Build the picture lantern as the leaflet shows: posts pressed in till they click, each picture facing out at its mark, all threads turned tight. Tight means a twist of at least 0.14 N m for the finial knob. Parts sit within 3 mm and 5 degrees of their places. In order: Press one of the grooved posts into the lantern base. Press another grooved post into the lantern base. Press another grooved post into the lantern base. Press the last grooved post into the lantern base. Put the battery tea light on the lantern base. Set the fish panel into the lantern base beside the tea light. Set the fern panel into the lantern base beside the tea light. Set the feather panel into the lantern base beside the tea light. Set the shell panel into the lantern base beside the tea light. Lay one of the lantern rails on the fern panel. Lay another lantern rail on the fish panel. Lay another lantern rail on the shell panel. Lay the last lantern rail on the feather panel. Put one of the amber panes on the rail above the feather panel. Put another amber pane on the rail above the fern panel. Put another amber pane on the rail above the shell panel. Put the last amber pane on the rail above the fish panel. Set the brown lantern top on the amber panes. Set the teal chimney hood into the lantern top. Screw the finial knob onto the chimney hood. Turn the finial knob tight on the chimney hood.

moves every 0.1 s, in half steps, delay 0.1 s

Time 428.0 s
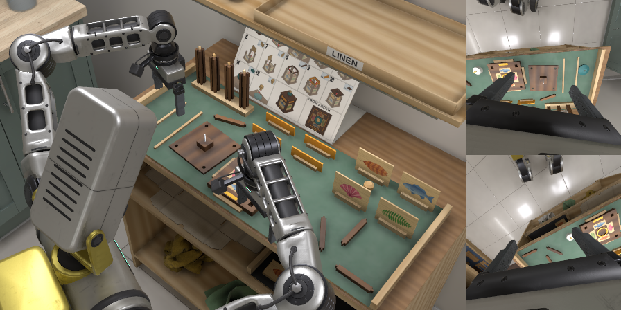C547 R512751436500600500448500585110e528708367 L459745526500600500448500585110e390696505

hold
B500500504
B500500514
B500500528
L497500501 B500500541
R497500501 B500500553
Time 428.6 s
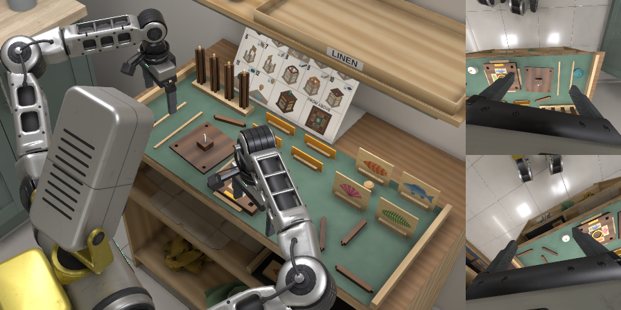C547 R509751441500600500443500582110e529708371 L451745528500600500443500582110e385695504

L497500501 B500500562
R499500502 B500500569
R499500502 L498500499 B500500573
B500500574
B500500572
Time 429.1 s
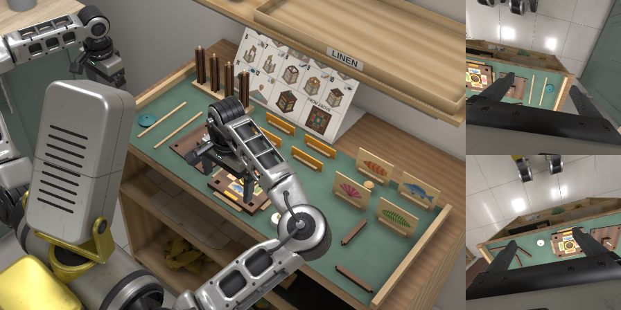C547 R494751462500600500424500565110e530708397 L415745531500600500424500565110e359696492

L500500500 B500500567
B500500560
B500500550
L502500501 B500500539
R503500499 B500500526
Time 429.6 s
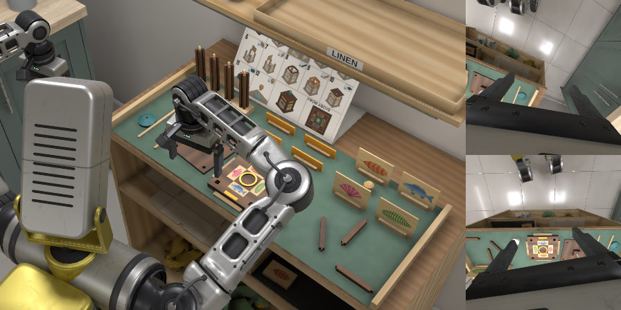C547 R476751476500600500411500547110e526708423 L384745526500600500411500546110e336696474

B500500512
R503500499 L504500499 B506500502
B519500499
B534500500
B547500500
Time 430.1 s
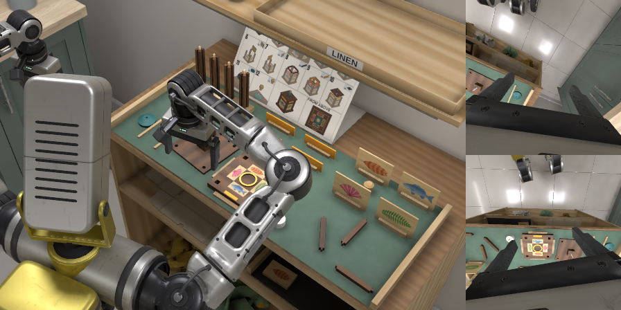C547 R476750482500600500410500544110e526708431 L382745529500600500410500543110e334696473

B555500500
B558500501
L499500502 B556500501
B550500500
B540500500
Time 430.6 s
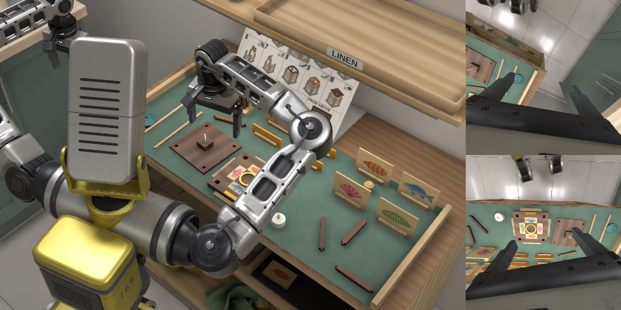C547 R489751509500600500410500543110e538708457 L395746556500600500410500543110e347696499

B527500500
B512500500
B501500490
B498500474
L503498499 B499500458
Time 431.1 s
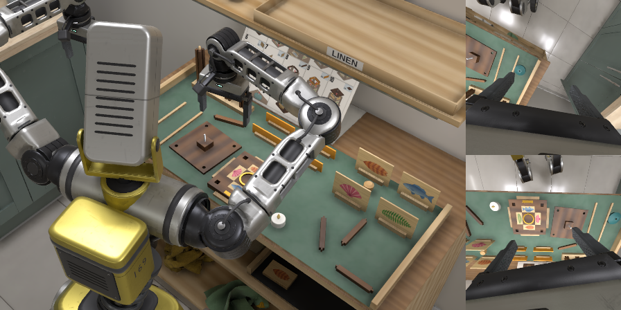C547 R494751516500600500411500545110e544708467 L401745566500600500411500545110e353696511

R504502501 L506500502 B500500451
B500500454
B501500469
hold
L496502501
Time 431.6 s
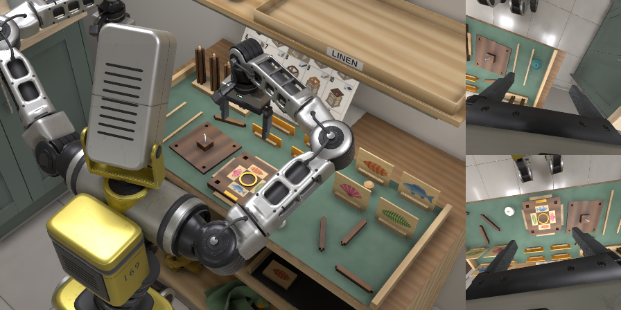C547 R507751507500600500418500558110e548708450 L422745570500600500418500558110e367695523

hold
hold
L502500501
hold
hold
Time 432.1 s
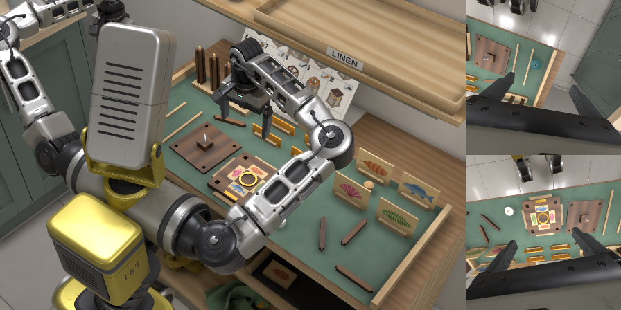C547 R506751508500600500418500557110e548708451 L421745570500600500418500557110e366696523

R517500480500504500500
R535498457500508500500
R557496430500512500500
R571496414500514500500
R577496405500516500500e548514392
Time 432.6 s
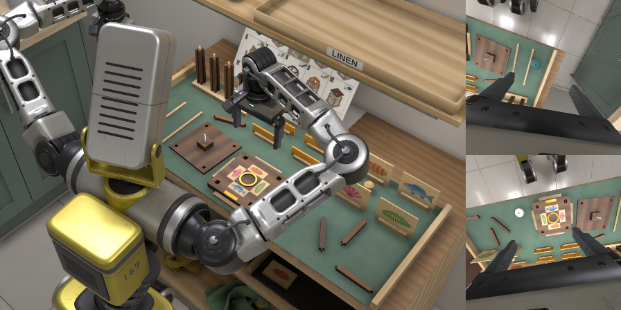C547 R515750497500600500422500563110e555709442 L421745570500600500418500557110e366696523

R578496404500516500500e539516387
R578496404498518499500e531522386
R578494404498518499500e520526389
R578496404498516499500
R577496405500516500500
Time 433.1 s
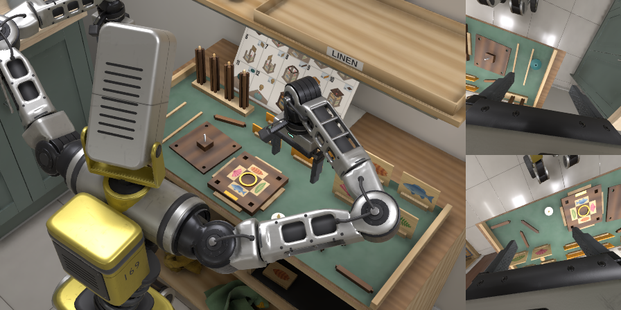C547 R536749471500600500433500575110e565715411 L421745570500600500418500557110e366695523

R570496416500514500500
R559496429498512499500
R542498451498508499500
R527498469498506499500
R514498484
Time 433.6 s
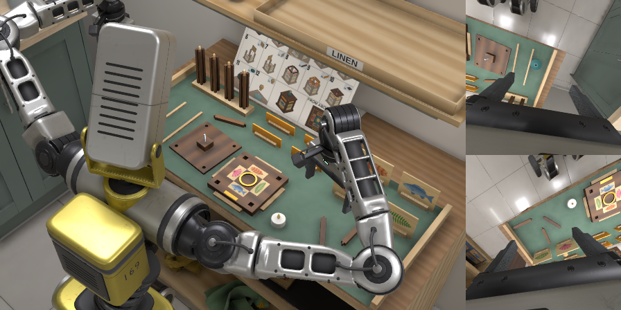C547 R552749452500600501442499581110e564724389 L421745570500600500418500557110e366696523

hold
hold
hold
hold
L496500501500498500500
L491500503501496498500
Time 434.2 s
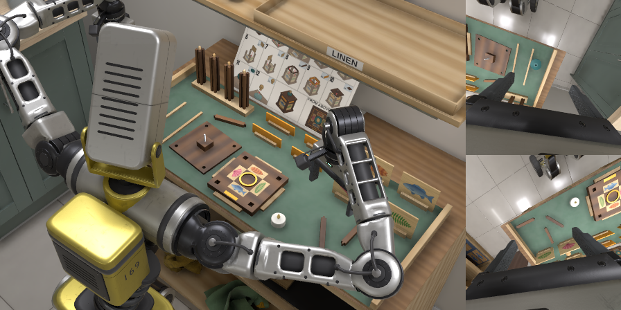C547 R553748451500600500443500582110e564725387 L421745570500600500418500557110e366696523

L485500506502492494500
L479500506502488494500
L474500508503486492500e475508487
L470502509501484490500e471512484
L468504508502482488500e467520485
